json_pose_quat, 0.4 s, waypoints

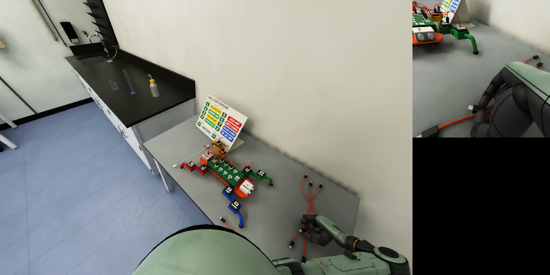R 279 -473 19, 3 47 -88, 100 -9 -1, 1, tips 22 40 128, 24 67 131, 8 54 76, -13 51 67. Base. Head 0 44. Camera 112 -1 807, 72 0 -69, 0 -100 0
{"arm": {"position": [0.279, -0.473, 0.019], "rotation": [0.169, -0.716, -0.653, -0.178], "gripper": 0.001, "thumb": [0.022, 0.040, 0.128], "index": [0.024, 0.067, 0.131], "middle": [0.008, 0.054, 0.076], "ring": [-0.013, 0.051, 0.067]}, "base": [0.000, 0.000, 0.000], "head": [-0.001, 0.767]}

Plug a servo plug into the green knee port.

{"arm": {"position": [0.335, -0.482, 0.089], "rotation": [0.048, -0.679, -0.722, -0.119], "gripper": 0.000, "thumb": [0.023, 0.047, 0.125], "index": [0.026, 0.058, 0.126]}}
